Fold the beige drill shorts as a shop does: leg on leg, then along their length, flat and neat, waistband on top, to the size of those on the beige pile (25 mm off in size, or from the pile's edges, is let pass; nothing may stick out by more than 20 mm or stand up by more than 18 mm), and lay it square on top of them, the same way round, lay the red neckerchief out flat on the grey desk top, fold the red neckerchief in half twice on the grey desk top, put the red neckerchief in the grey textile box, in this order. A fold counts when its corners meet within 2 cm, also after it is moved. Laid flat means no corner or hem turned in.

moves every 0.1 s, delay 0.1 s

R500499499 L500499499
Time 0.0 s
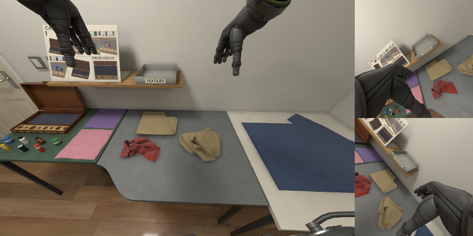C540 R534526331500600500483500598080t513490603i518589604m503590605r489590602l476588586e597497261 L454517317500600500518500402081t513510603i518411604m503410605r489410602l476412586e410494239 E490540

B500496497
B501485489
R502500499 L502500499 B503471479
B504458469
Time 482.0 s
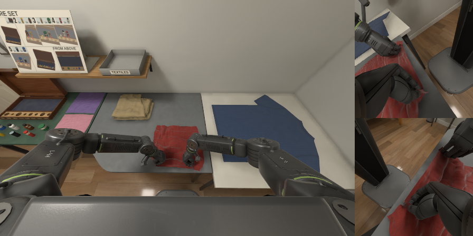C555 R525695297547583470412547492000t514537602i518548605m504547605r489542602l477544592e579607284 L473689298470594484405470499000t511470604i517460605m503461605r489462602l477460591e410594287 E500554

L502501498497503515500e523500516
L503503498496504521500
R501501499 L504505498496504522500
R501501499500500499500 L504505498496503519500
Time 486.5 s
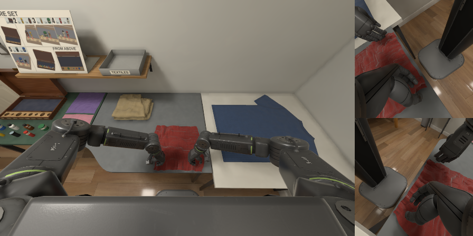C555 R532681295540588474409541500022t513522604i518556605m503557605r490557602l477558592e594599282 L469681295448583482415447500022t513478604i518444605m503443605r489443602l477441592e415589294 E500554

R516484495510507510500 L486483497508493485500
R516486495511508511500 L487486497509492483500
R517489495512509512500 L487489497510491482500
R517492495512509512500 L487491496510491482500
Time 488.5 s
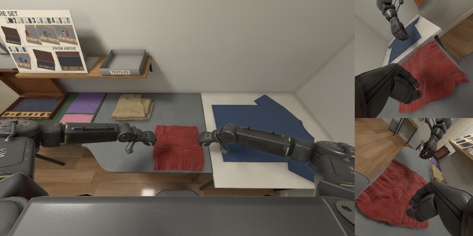C555 R540664320506600504404504528005t513529604i518548605m503546605r490548602l476547592e613587271 L465664321494600504404495474004t513471604i518454606m503454606r489454602l477452592e393575283 E500554

R493480552504500502500t500504500i500495500m500496500r500495500 L506480553505500498500t500496501i500504500l500503500
R493480551505500502500t499504500i500496500r500496500 L506480552505500498500t500495500
R494480549505500502500t499504500i500497500 L506480550505500498500t500497499i500502499
R494481547504500502500t500504500e481496523 L505481547504500498500t501489496i499506498m500503499
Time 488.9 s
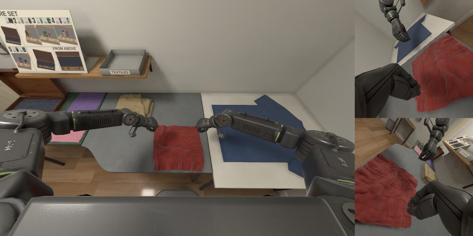C555 R537656340503599510404500528000t512533604i518543606m503542605r490543602l476544592e606586281 L467656342497599510403499474000t512467605i518458606m503458606r489458602l477456592e400573291 E500554

R495482544504500502500t501504499i500497499m500499499 L505483544504500498500t503478490i499512495m501506497
R495484540504500501500t502515494i499490496m500496498 L505484541504500498500t503476488i499514494m501506496
R496486535504500501500t502518492i499489495m500495497 L504486536504500498500t501491497i498506498m500502499e518504512
R497490523t501508497i499494498m500498499 L503490523t501499500i498502499m499500500
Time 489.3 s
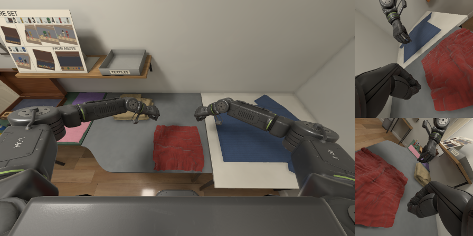C555 R536651354501599513404497527000t512536604i518542605m503541605r490542602l476544592e601585287 L469651356499599513403503474000t512461603i518458605m504459605r489458602l477456592e405574294 E500554

Rt501501500i499497499m501500500 L501495510t501501500i501502499
Rm501500500 Lm500500499
Rt501502499 Lt501499499i500501500
Ri500498500
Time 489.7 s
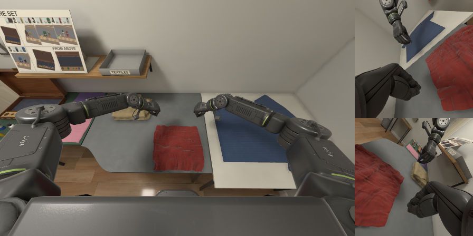C555 R535650359501599515404497527000t512535604i518542605m504541605r490542602l476544592e598585289 L469650361500599515403504474000t511464604i518459605m503459605r489458602l477456592e408575296 E500554

L500499499
hold
R500503499t500503499e498504501 L500502499m500501500e502505501
R500508499e498509501 L500508499e502510501
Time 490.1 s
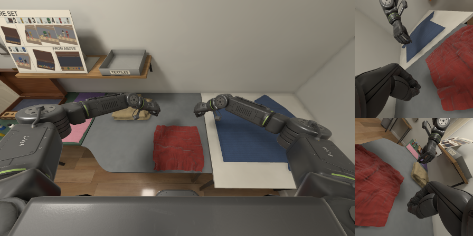C555 R535650359501599515404497527000t512535604i518543606m504541605r490542602l476544592e598585289 L469650361500599515403504474000t512464603i518458606m503459605r489458602l477456592e408575296 E500554

R500515498e498517501 L500516498e502518501
R500522499e498523501 L500522499e502524501
R500528499e497528501 L500528499e503529501
R500530499e497529501 L500530499e503531501
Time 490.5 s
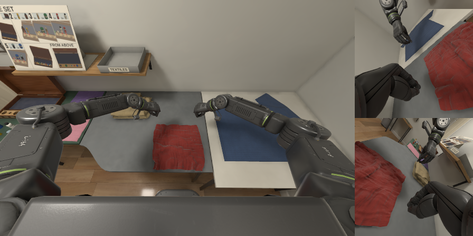C555 R535650359501599515404497527000t512535604i518543606m504541605r490542602l476544592e598584290 L469650361500599515403504474000t512464603i518458606m503459605r489458602l477456592e408574296 E500554

R500529499e497529501 L500530499e503530501
R500527498e498528501 L500527499e502529501
R500526498e498528501 L500525499e502528501
R500525499e498527501 L500524499t500499499e502527501
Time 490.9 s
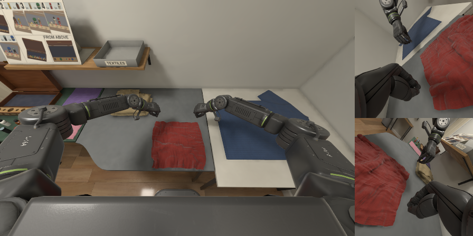C555 R535651359501599515404497527000t512535604i518543606m504541605r490542602l476544592e598584289 L469651361500599515403504474000t512464603i518458606m503459605r489458602l477456592e408575296 E500554

R500525499e498526501 L500524498e502527501
R500524499i499497499e498526501 L500524498i500501500e502526501
R500524499t501503499e498525501 L500524499e502526501
R500523499e499525501 L500523499e502526501
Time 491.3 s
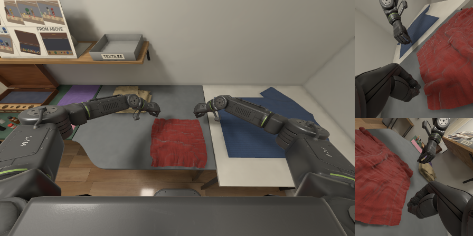C555 R535652359501599515404497527000t512535604i518543606m504541605r490542602l476544592e598586289 L469651361500599515403504474000t512464603i519458605m503459605r489458602l477456592e408576296 E500554

R500525499e498526501 L500525499e502527501
R500524499e499526501 L500524499e502526501
R500525499t500503499i500497499e499526501 L500525499e502527501
R500522499e500525501 L501522499e501526501
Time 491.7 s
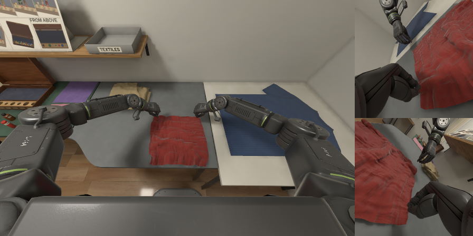C555 R535651359501599515404497527000t512535604i518543606m504541605r490542602l476544592e598585290 L469651361500599515403504474000t512464603i519458605m503459605r489458602l477456592e408575296 E500554

R500518499e501523501 L501518498e500523501
R500511499e500516501 L500511499
hold
Rt501504499i499497499
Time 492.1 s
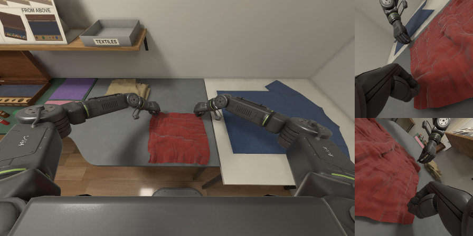C555 R535649359501599515404497527000t512535604i518543606m504541605r490542602l476544592e598585290 L469649361500599515404504474000t512464603i519458605m503459605r489458602l477456592e407575296 E500554

hold
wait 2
R501503501t500503499i500497499 L499503502
R503505504 L498505504
R504507506500500501500 L497507507
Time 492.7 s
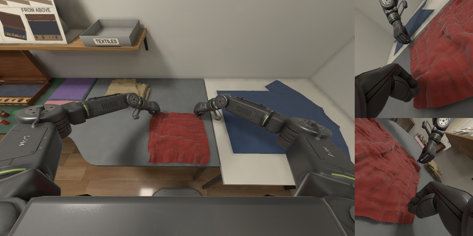C555 R536650359501599515404497527000t512535604i518543606m504541605r490542602l476544592e598585290 L469650361500599515403504474000t512464603i519458605m503459605r489458602l477456592e408575296 E500554

R504507507 L496507507
R503505504 L497505505500500499500
hold
hold
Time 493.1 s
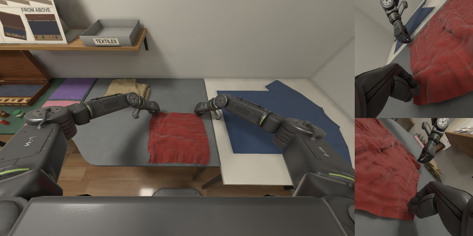C555 R537652361500599515404496527000t512535604i518543606m504541605r490542602l476544592e596587290 L468652364500599515403504474000t512464603i519458605m503459605r489458602l477456592e410578296 E500554

Li500501500
hold
R500500500 Lt501498500
R499502502 L500501503
R499503505 L500503507500500501500i499502499
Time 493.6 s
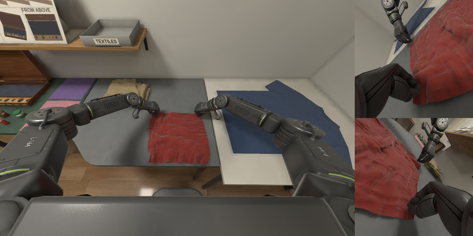C555 R537653362500599515404496527000t512535604i518543606m504541605r490542602l476544592e596587290 L468653364501599515404505474000t512464603i519458606m503459605r489458602l477456592e410578296 E500554

R500504506 L500504509
R500504507 L501504509
R500503504 L500503506
hold
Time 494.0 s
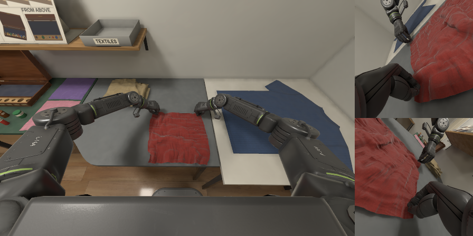C555 R537654364500599515404496527000t512535604i518543606m504541605r490542602l476544592e593588291 L468654367500599515403504474000t512464603i518457605m503459605r489458602l477456592e413580297 E500554

hold
hold
hold
R500501499 L500500499
R500502500 L500502499
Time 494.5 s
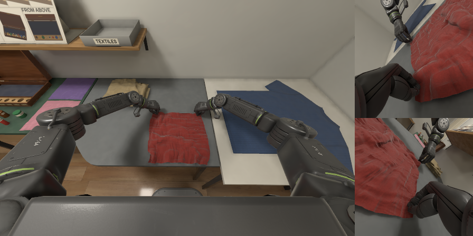C555 R537655364500599515404496527000t512535604i518543606m504541605r490542602l476544592e593588292 L468654368500599515403504474000t512464603i518457605m503459605r489458602l477456592e414580298 E500554

R500503499 L500503499
R499503499 L500504499
R500504499 L501503499
R500504499 L501503499
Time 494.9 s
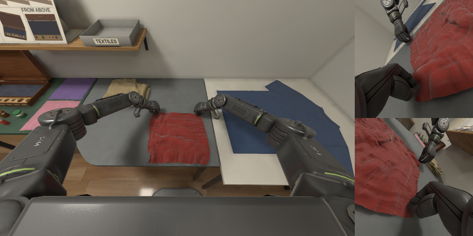C555 R537656364500599515404496527000t512535604i518543606m504541605r490542602l476544592e592589292 L468656368500599515404504474000t512464603i518457605m503459605r489458602l477456592e415581298 E500554

R500504499 L500503499
R500503499t501508497i499494498m500496499r500496500l500497500 L500504498
R500504499500500499500t503521490i498487494m500492497l500496500 L500504498t501493497i500506498m501504499r500504500l500504500
R500499499500500500500t505531482i498481490m501490495 L500499499t503481491i498513494m501507497
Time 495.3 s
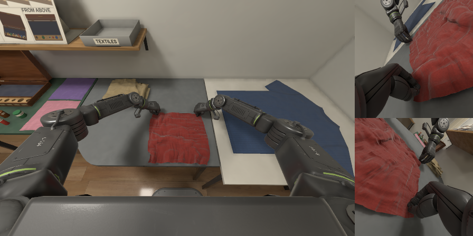C555 R537657365500599515404495527000t512535604i518542605m504541605r490542602l476543592e591589292 L468657368500599515403504474000t512464603i518458605m503459605r489458602l477456592e416582298 E500554

Rt505531481i497481490m501490494l501498500 Lt505470483i497519491m501510495
R500499499500500500500t506527484 Lt505471483
Rt506523486m502490495 Li497518490
Lm501510494
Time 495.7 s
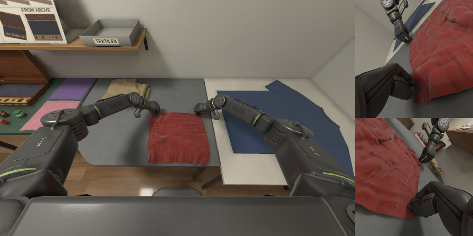C555 R537657365500599515404496527000t511545600i518539604m503539605r490539602l477540592e591589292 L468657368500599515403504474000t511459602i518462604m503460605r489462602l477460592e415582297 E500554

hold
Rt505522485
hold
R500499499 Lt505478487i499512494m501507496r500496500l500496500
Lt503486493i500507497m500504497
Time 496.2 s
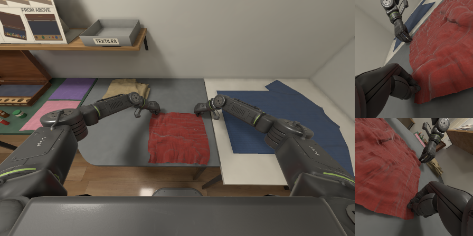C555 R537657364500599515404496527000t512546601i518539605m504539606r490539602l477540592e591589292 L468657368500599515403504474000t511459602i518462604m503459605r489462602l477460592e415582298 E500554

L500500499t502495497i501502499m500502498
R500500499 Lt500505501i501498501m499500500
R500501499 L500501499t499504501
R500501499 Lt501492496i498506497m501506498r500504500l500504500
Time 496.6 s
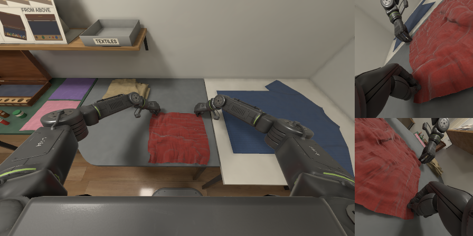C555 R537657365500599515404496527000t512546601i518539605m504539606r490539602l477540592e591589292 L468657368500599515403504474000t511461602i520460605m502458605r489458602l477456592e416582298 E500554

Lt504479489i497513494m502509496
L500500499t505473483i497516491m502511494
Lt505475484i497515492
Lt506474484m500512494
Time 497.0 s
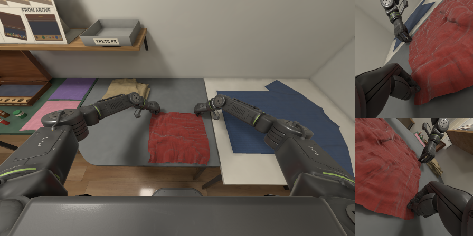C555 R537657365500599515404496527000t512546601i518539604m504539606r490539602l477540592e591589292 L468657368500599515403504474000t511458601i517463604m503458606r489462602l477460592e416582298 E500554

Li498515491m502512494
Li498516491
hold
Lt506476485
hold
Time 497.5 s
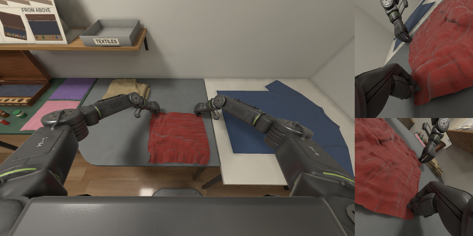C555 R537657365500599515404496527000t512546601i518539604m504539606r490539602l477540592e591589292 L468657368500599515403504474000t511455600i517463603m502460606r489462602l477460592e416582298 E500554

hold
Lm503511494
R501501500 L499500499
R503501501 L498500500
R504501502 L496501500
R505501502 L496501501
R505501502 L495500501
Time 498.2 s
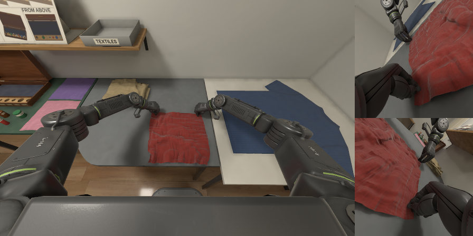C555 R537657365500599515404496527000t512546601i518539605m504539606r490539602l477540592e591590292 L467657368500599515403504474000t511454600i517463604m502460606r489462602l477460592e416582298 E500554

R505501502 L495500501
R505501502 L495501501
R505500502 L495501501
R505500502 L496501500
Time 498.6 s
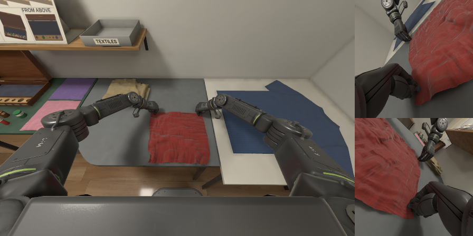C555 R539657366500599515404496527000t512546601i518539605m504539606r490539602l477540592e591590292 L466657369500599515403504474000t511454600i517463604m502461606r489462602l477460592e416583298 E500554

R504500503 L495501500
R504501503 L495501501
R504500503 L495500501
R504500502 L495501501
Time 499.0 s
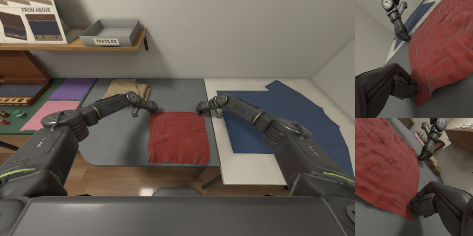C555 R540657368500599515404496527000t512546601i518539605m504539606r490539602l477540592e590590293 L464657370500599515403504474000t511454600i517463604m502461606r489462602l477460592e415583298 E500554

R505500502 L495501500
R504500502 L496501500
R503500501
hold
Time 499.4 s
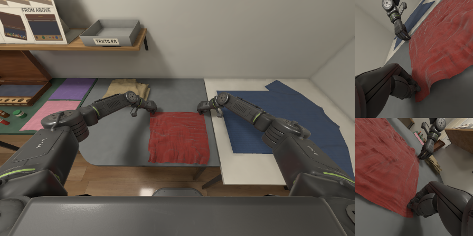C555 R542657369500599515404496527000t512546601i518539605m504539606r490539602l477540592e589590293 L463657370500599515403504474000t511454600i517463604m502460606r489462602l477460592e415583297 E500554

hold
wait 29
R500501501 L499501500
R500501502 L499501502
R500500504 L499501504
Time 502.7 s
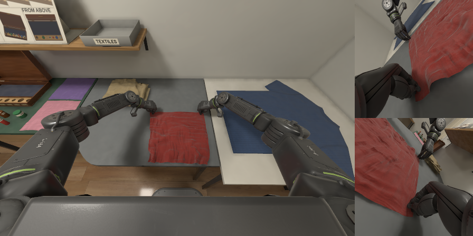C555 R542657369500599515404496527000t512546601i518539605m504539606r490539602l477540592e589590293 L462657371500599515403504474000t511454600i517464603m502460606r489462602l477460592e416583298 E500554

R501500504 L499500505
R501500505 L500500505
R501500504 L500500504
R500500504 L500501504
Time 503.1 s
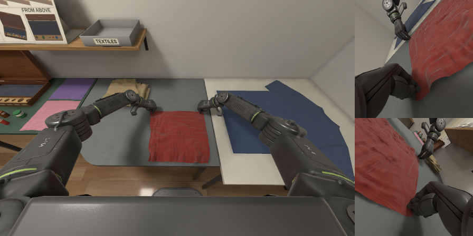C555 R542657371500599515404496527000t512546601i518539605m504539606r490539602l477540592e587590294 L463657373500599515403504474000t511454600i517464603m502460606r489462602l477460592e418584298 E500554

R500500504 L499500504
R500500503 L499500503
R500500502
hold
